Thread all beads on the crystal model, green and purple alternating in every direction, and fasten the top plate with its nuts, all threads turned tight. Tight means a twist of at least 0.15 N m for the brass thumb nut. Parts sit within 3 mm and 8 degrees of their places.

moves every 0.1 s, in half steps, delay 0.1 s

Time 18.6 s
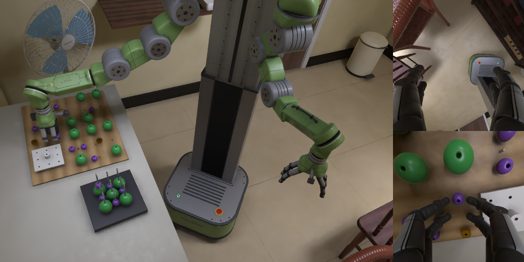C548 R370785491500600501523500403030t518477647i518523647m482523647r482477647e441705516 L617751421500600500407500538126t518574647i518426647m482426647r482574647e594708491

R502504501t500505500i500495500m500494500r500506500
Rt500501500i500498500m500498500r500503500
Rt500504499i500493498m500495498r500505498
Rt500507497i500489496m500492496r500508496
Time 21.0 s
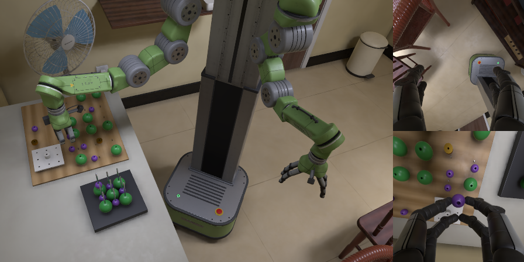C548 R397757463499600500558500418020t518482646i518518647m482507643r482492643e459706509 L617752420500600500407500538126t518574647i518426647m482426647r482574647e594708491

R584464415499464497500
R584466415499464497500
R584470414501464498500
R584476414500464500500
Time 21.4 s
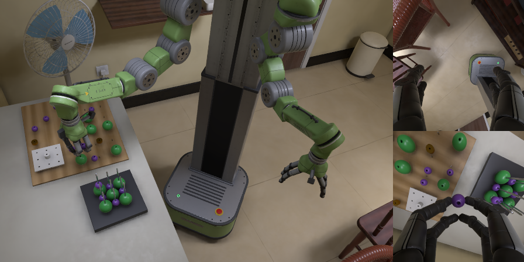C548 R415750445500600500578500437020t518482646i518518647m482507643r482492643e466703501 L617751421500600500407500538126t518574647i518426647m482426647r482574647e594708491

R586488414498464499500
R585498416499466497500
R578500421499470497500
R570502428498474499500
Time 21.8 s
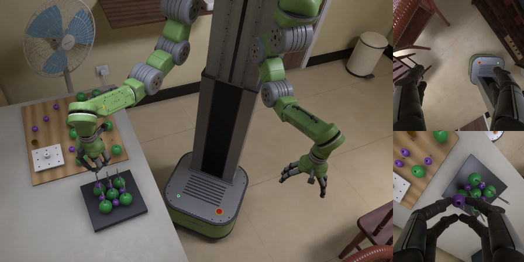C548 R434748426500600501592500460020t518482646i518518647m482507643r482492643e472700492 L617752420500600500407500538126t518574647i518426647m482426647r482574647e594708491

R552502448497486501500
R536500467497494501500
R517498484
hold
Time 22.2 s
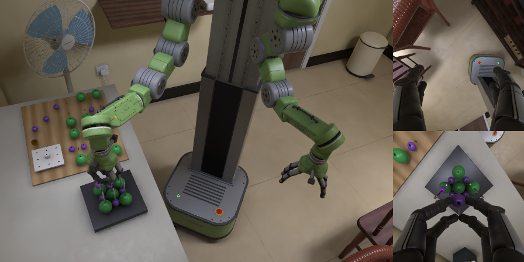C548 R444748415500600501595501469020t518482646i518518647m482507643r482492643e476699485 L617752420500600500407500538126t518574647i518426647m482426647r482574647e594708492

hold
hold
hold
hold
R498500504
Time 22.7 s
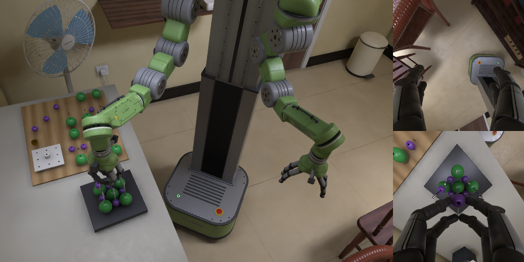C548 R444748415500600500595500469020t518482646i518518647m482507643r482492643e476699485 L617752420500600500407500538126t518574647i518426647m482426647r482574647e594708492

hold
hold
hold
R499510502
R499518502
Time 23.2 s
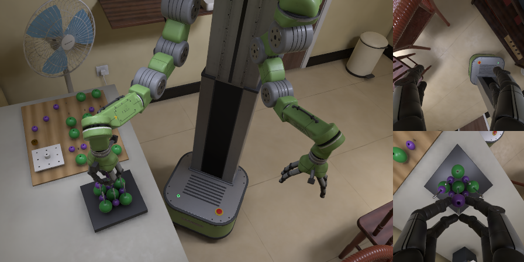C548 R444749415500600500595500469020t518482646i518518647m482507643r482492643e476699485 L617752421500600500407500538126t518574647i518426647m482426647r482574647e594708492

R501518503
R501514503
R501514503
R501514503
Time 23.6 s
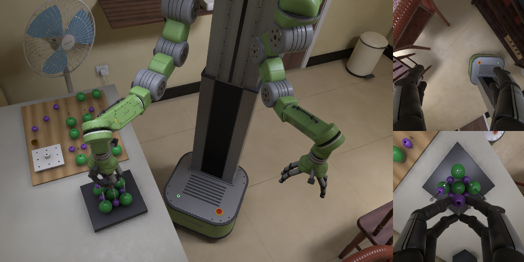C548 R444753415500600500595500469020t518482646i518518647m482507643r482492643e476701485 L617752420500600500407500538126t518574647i518426647m482426647r482574647e594708492

R499512502
R499510502t500506498i500492497
R500508504t500502499i500497499
R500508504t500499500i500501500m500501500r500499500
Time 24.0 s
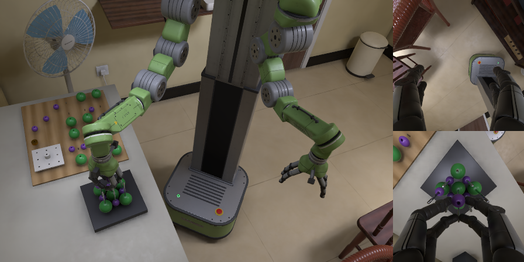C548 R444756415500600500595500469021t518482646i518518647m482507643r482492643e476702485 L617752420500600500407500538126t518574647i518426647m482426647r482574647e594708492

R501504503t500499500i500501500m500502500r500498500
Rt500498500i500502500m500503500r500497500
Rt500497500i500502500m500503500r500497500
Rt500497500i500503500m500503500r500497500
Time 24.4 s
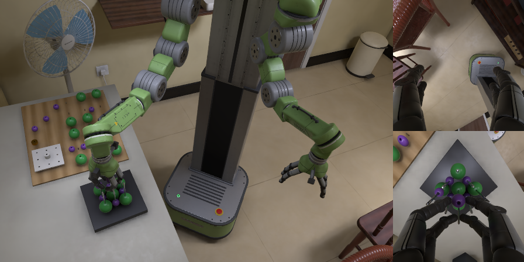C548 R444757415500600500595500469025t518480647i518521647m482509643r482490643e476702485 L617752420500600500407500538126t518574647i518426647m482426647r482574647e594708492

Rt500499500i500501500m500508502r500493502
Rm500509503r500491503
Rm500508503r500492503
R501496503m500505502r500495502
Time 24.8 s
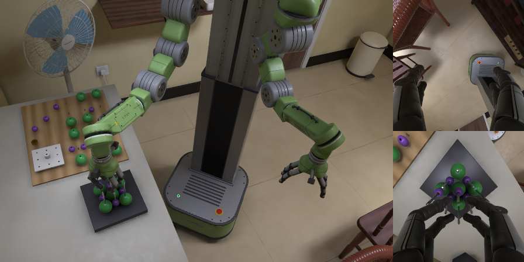C548 R444757415500600500595500469028t518478647i518522647m482517645r482483645e476702485 L617752420500600500407500538126t518574647i518426647m482426647r482574647e594708492

R501474503m500503501r500497501
R497450505t500499500i500501500m500503500r500497500
R481446528
R464458555501500498500
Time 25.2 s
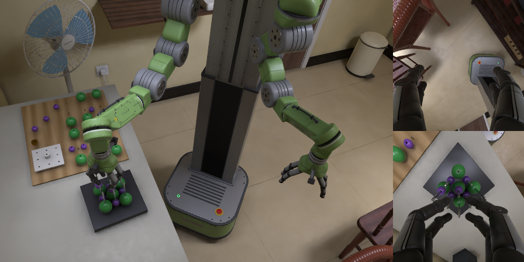C548 R443750416500600500595500469029t518478647i518523647m482522647r482478647e476701485 L617752420500600500407500538126t518574647i518426647m482426647r482574647e594708492

R445480582
R431496599
R428506606
R427510604
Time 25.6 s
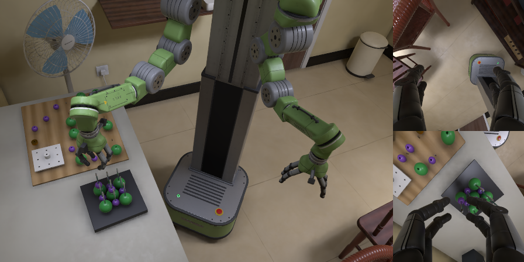C548 R430746434500600499595499469030t518477647i518523647m482523646r482477646e473701495 L617752421500600500407500538126t518574647i518426647m482426647r482574647e594708492

R429516605
R429520605502498501500
R429524605
R429526603
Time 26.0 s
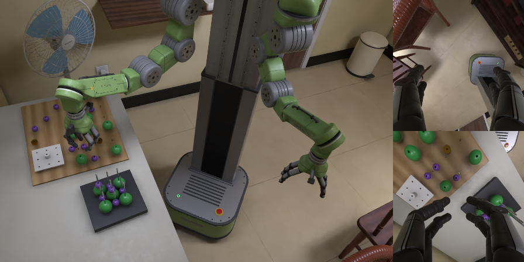C548 R414750456501600499595499470030t518477647i518523647m482523646r482477646e470704507 L617752421500600500407500537126t518574647i518426647m482426647r482574647e594708491

R431526604
R432526602
R430526601e474500532
R429524603502498501500e470496531
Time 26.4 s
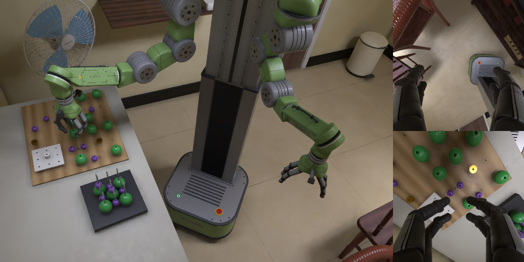C548 R399756478501600499595499470030t518477647i518523647m482523646r482477646e465706515 L617752421500600500407500537126t518574647i518426647m482426647r482574647e594708491

R432524602e466496530
R432524602
R430524601
R430524601
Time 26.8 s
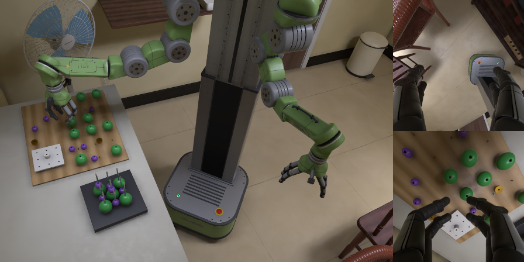C548 R383761500501600500596499471030t518477647i518523647m482523646r482477646e457705522 L617751421500600500407500538126t518574647i518426647m482426647r482574647e594708491

R430524601
R431524599
R436524595501498503500
R443524585
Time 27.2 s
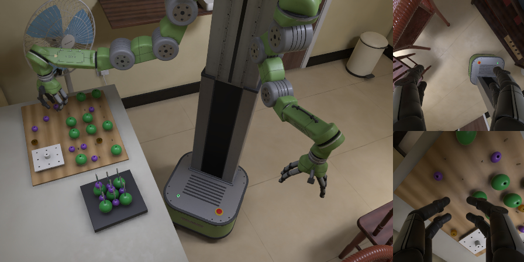C548 R368767521502600500596498471030t518477647i518523647m482523646r482477646e445702529 L617751421500600500407500538126t518574647i518426647m482426647r482574647e594708491

R458524562
R476522537
R492514516
hold
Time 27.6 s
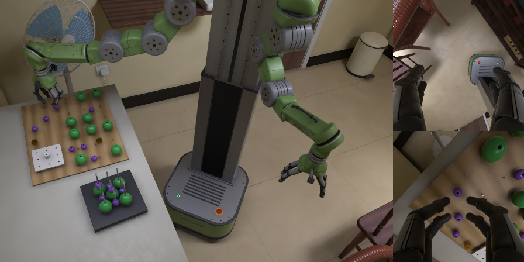C548 R360773533501600500596499472030t518477647i518523647m482523646r482477646e436698535 L617751421500600500407500538126t518574647i518426647m482426647r482574647e594708491

hold
hold
hold
hold
hold
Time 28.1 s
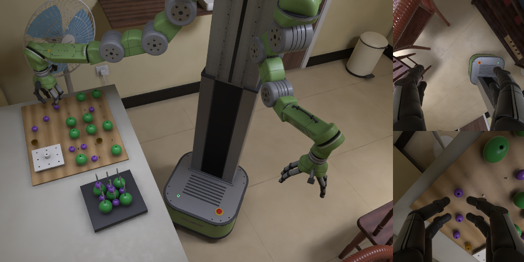C548 R360773533500600500596500472030t518477647i518523647m482523646r482477646e436698535 L617751421500600500407500537126t518574647i518426647m482426647r482574647e594708491

R503498499
hold
hold
hold
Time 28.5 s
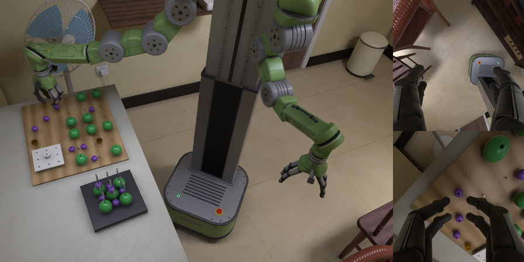C548 R360773533500600500596500472030t518477647i518523647m482523646r482477646e436698535 L617751421500600500407500538126t518574647i518426647m482426647r482574647e594708491

R502512501
R502530501
R502542501
R503548499
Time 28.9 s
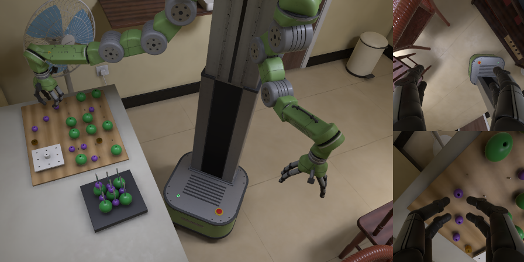C548 R360776533501600500596500472030t518477647i518523647m482523646r482477646e435699535 L617751421500600500407500538126t518574647i518426647m482426647r482574647e594708491

R502540501
R504528502t500503500i500497500m500498500r500502500
R504516502t500505500i500494500m500495500r500505500
R502508501t500505500
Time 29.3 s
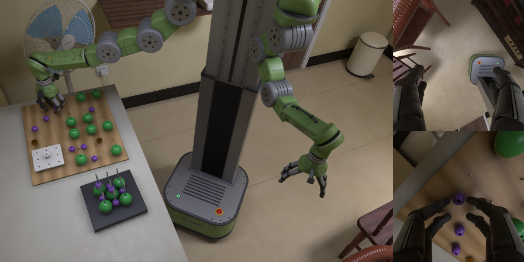C548 R359785533501600500596499472029t518478647i518523647m482522646r482478646e433699535 L617751421500600500407500538126t518574647i518426647m482426647r482574647e594708491

R502502501t500505500i500494500m500495500r500505500
Rt500499500i500499499m500495500r500505500
Rt500502499i500496498m500498499r500502499
Rt500506498i500491497m500495498r500505498
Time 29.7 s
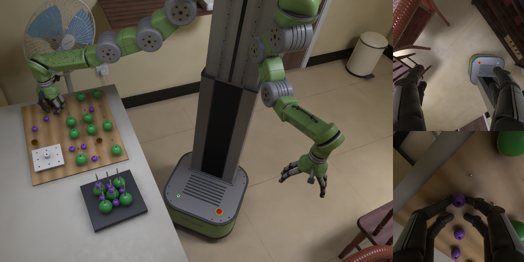C548 R360787533501600500596500472022t518481647i518519647m482517646r482483646e432699535 L617751421500600500407500537126t518574647i518426647m482426647r482574647e594708491

R502498501t500509497i500490497m500494497r500506497
Ri500490497m500494498r500506498
R502494501i500490497
R502480501
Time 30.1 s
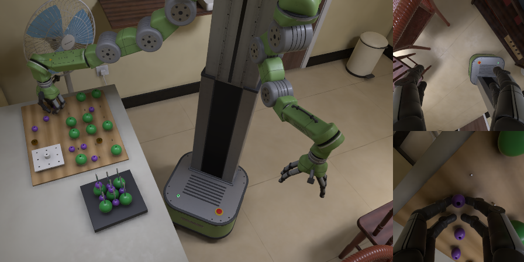C548 R360787533500600500596500472020t518482646i518518647m482511644r482489644e432699535 L617751421500600500407500538126t518574647i518426647m482426647r482574647e594708491

R503460499
R507434495
R513414484
R532420453
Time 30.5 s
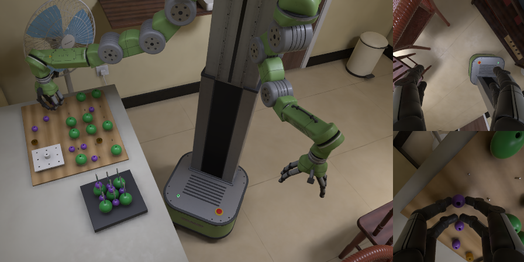C548 R360779532500600500596500472020t518482646i518518647m482509643r482491643e435700534 L617751421500600500407500538126t518574647i518426647m482426647r482574647e594708491

R551440421
R562458400
R565470394
R568476393499502497500
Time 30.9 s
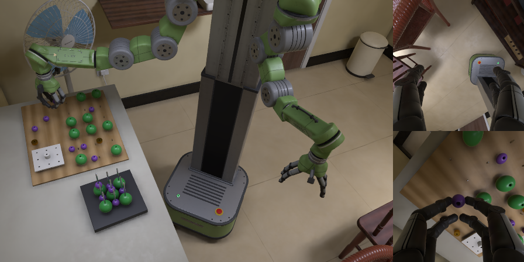C548 R369765517499600500596501472020t518482646i518518647m482509643r482491643e446703528 L617751421500600500407500537126t518574647i518426647m482426647r482574647e594708491

R568476393
R566474392e538496463 Le500502500
R565474394e531492462 Le501504498
R565476394
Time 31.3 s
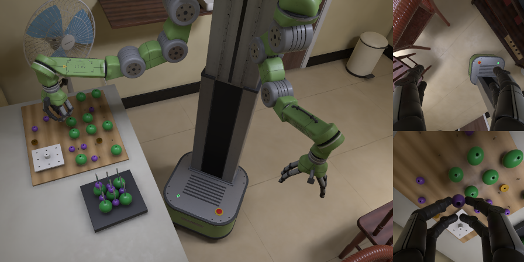C548 R383760494499600500596501471020t518482646i518518647m482509643r482491643e456705520 L617751421500600500407500538126t518574647i518426647m482426647r482574647e594708491

R568478393 L502500501
R565474394500502500500
R565474394
R565474394
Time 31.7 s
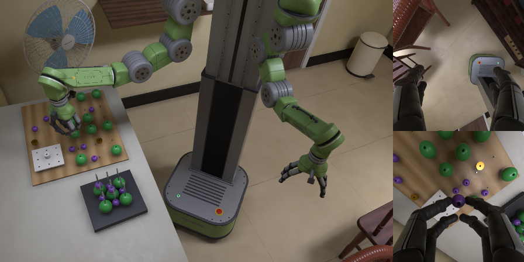C548 R397755471499600501595501470020t518482646i518518647m482509643r482491643e462704512 L617751421500600500407500537126t518574647i518426647m482426647r482574647e594709491

R567476395
R564476396
R564478396
R565482394498502499500
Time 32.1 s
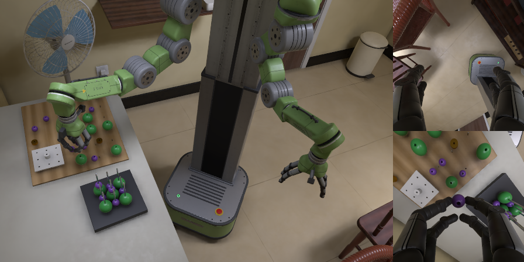C548 R411750448500600501595501470020t518482646i518518647m482509643r482491643e465701501 L617751421500600500407500538126t518574647i518426647m482426647r482574647e594709491

R565488394
R565496394
R564500396
R561502401
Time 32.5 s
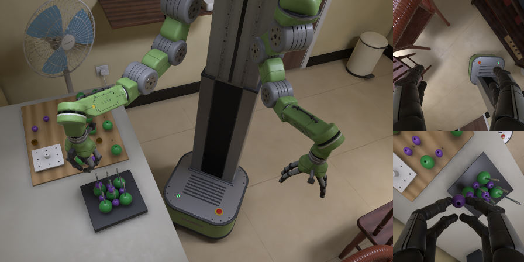C548 R426748424500600501595500469020t518482646i518518647m482509643r482491643e468697488 L617752421500600500407500538126t518574647i518426647m482426647r482574647e594709491

R556502412
R542500434
R527498458
R512498482
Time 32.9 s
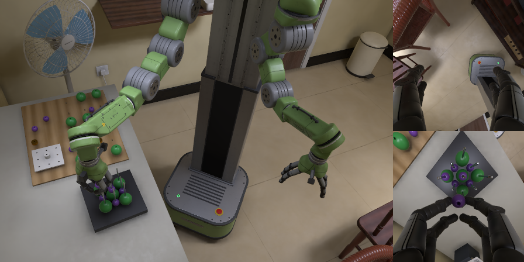C548 R438748405500600502595501469020t518482646i518518647m482509643r482491643e471691474 L617752420500600500407500538126t518574647i518426647m482426647r482574647e594709492

hold
hold
hold
hold
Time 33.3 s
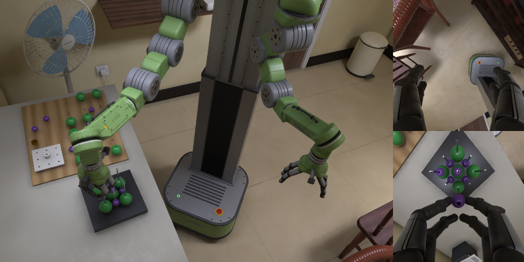C548 R439748403500600501595500469020t518482646i518518647m482509643r482491643e471690473 L617752421500600500407500538126t518574647i518426647m482426647r482574647e594709492

hold
hold
R498500504
hold
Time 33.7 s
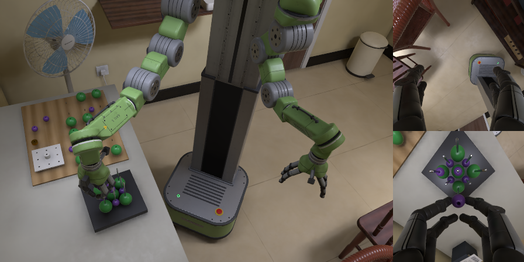C548 R439748402500600500595500469020t518482646i518518647m482509643r482491643e471690473 L617752420500600500407500537126t518574647i518426647m482426647r482574647e594709492

hold
hold
R503508504
R503518504
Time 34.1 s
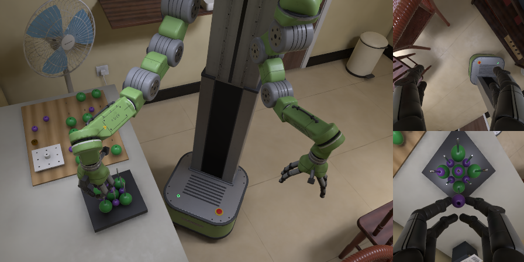C548 R439749403500600500595500469020t518482646i518518647m482509643r482491643e471690473 L617752421500600500407500538126t518574647i518426647m482426647r482574647e594709492

R503520504
R501514503
R501512503
R501516503
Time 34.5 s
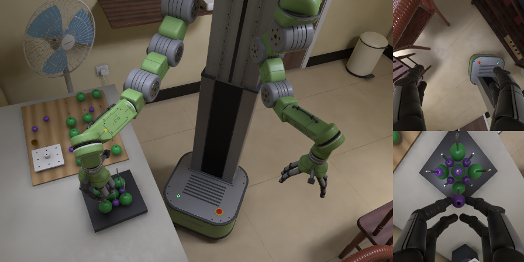C548 R439753403500600500595500469020t518482646i518518647m482509643r482491643e471692473 L617752420500600500407500538126t518574647i518426647m482426647r482574647e594709492

R501520503
R501522503498502499500
R501530503
R501538503
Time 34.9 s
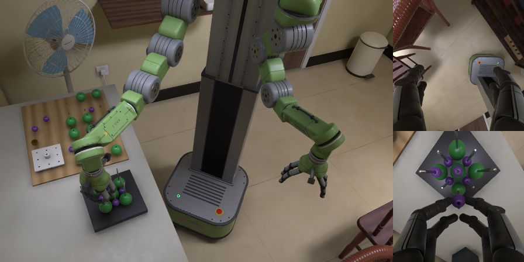C548 R439758403500600500595500468020t518482646i518518647m482509643r482491643e471693473 L617752421500600500407500538126t518574647i518426647m482426647r482574647e594709492

R501542503
R501542503
R501538503
R501532503t500506498i500493498
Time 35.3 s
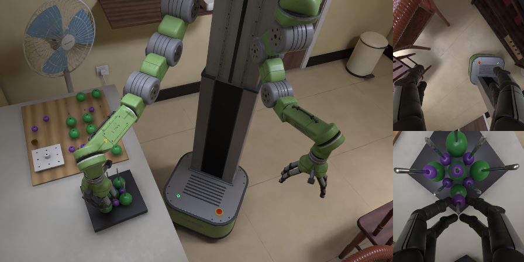C548 R439767403501600500595500468020t518482646i518518647m482509643r482491643e471694473 L617752421500600500407500538126t518574647i518426647m482426647r482574647e594709492

R500522504t500502499i500497499
R500510504t500499500i500501500m500501500r500499500
R501504503t500499500i500501500m500502500r500498500
Rt500498500i500502500m500503500r500497500
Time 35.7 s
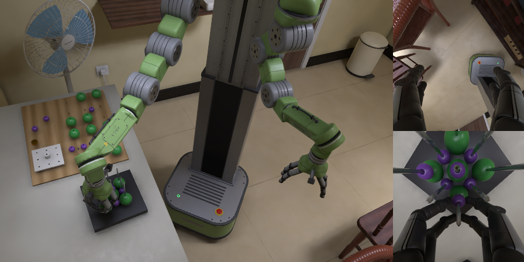C548 R439772403500600500595500468023t518481647i518520647m482509643r482491643e470695472 L617752421500600500407500538126t518574647i518426647m482426647r482574647e594709492

Rt500497500i500502500m500503500r500497500
Rt500497500i500503500m500503500r500497500
Rt500499500i500501500m500507502r500493502
Rm500508502r500492502
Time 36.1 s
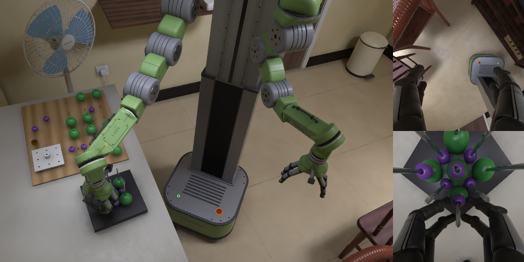C548 R439772403500600500595500468029t518478647i518522647m482513644r482487644e470695472 L617752421500600500407500538126t518574647i518426647m482426647r482574647e594709492

Rm500507502r500493502
R502496505m500505502
Rm500503501r500497501
hold
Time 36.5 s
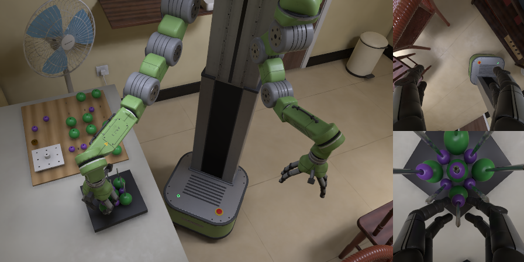C548 R439772403501600500595499468028t518478647i518522647m482521646r482480646e471695472 L617752420500600500407500538126t518574647i518426647m482426647r482574647e594709492

hold
R499478502
R499456502
R501436503
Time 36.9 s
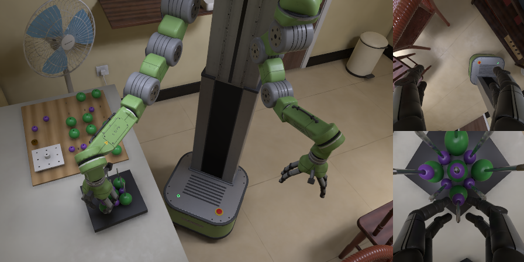C548 R439769403500600500595500468028t518478647i518522647m482522646r482479646e471695473 L617752420500600500407500538126t518574647i518426647m482426647r482574647e594709492

R502428505
R501420503
R499424506502496501500t500499500i500501500m500501500r500498500
R493438530502482501500
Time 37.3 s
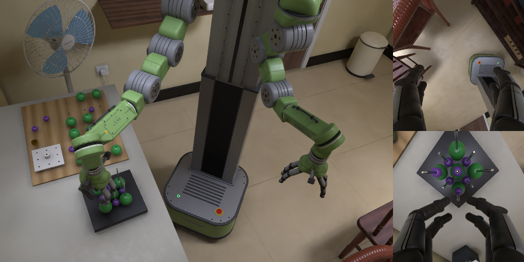C548 R439753403500600499595500468028t518478647i518522647m482522646r482478646e471694474 L617752421500600500407500537126t518574647i518426647m482426647r482574647e594709492

R487458559503464499500
R482480577501450498500
R481494583501440498500
R479502586502436501500
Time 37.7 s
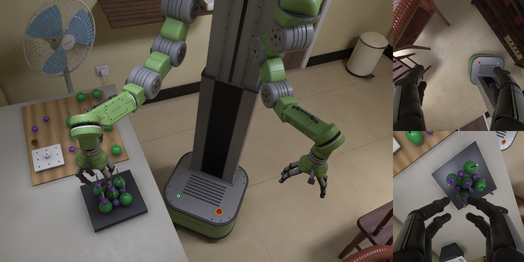C548 R436746415500600499600500497030t518477647i518523647m482523646r482477646e472696482 L617752420500600500407500538126t518574647i518426647m482426647r482574647e594709491

R479502586502434501500
R480502585503434499500
R480504585503434499500
R478514584503436499500
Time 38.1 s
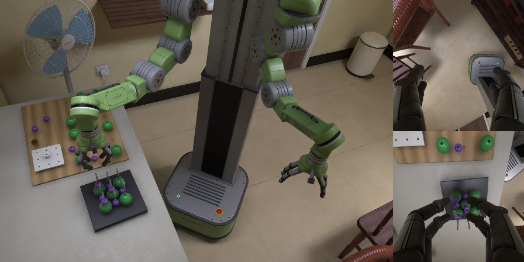C548 R432746433500600499590501544030t518477647i518523647m482523646r482477646e473700495 L617752421500600500407500537126t518574647i518426647m482426647r482574647e594709491

R479524582503436499500
R482534577502434501500
R485544571502436501500
R487554563502436501500
